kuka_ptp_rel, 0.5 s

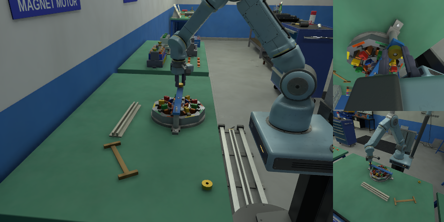R joints 22 34 -5 106 -8 46 8, 510 -210 104, 0 0 -100, -75 -66 0, 27. Torso joints 543. Base. Camera 450 920 498, 9 -90 -43, -99 -10 1

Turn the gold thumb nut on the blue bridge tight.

PTP_REL {A1 -10.66, A2 2.69, A3 -17.32, A4 -1.71, A5 14.39, A6 3.30, A7 45.56}
GRIP(0.0)
